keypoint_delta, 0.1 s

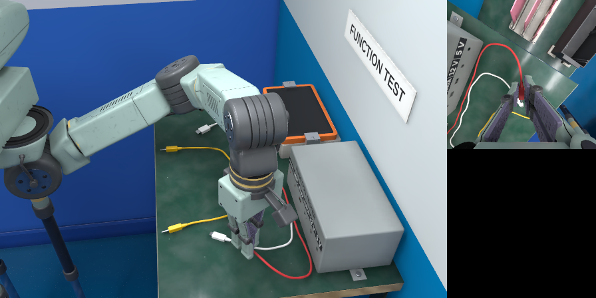R 37 604 463, -1 100 0, -78 -1 -62, 10. Base. Camera 685, 0 66 75, 100 0 0

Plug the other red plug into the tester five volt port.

R513499500497500486505500515 B500500500
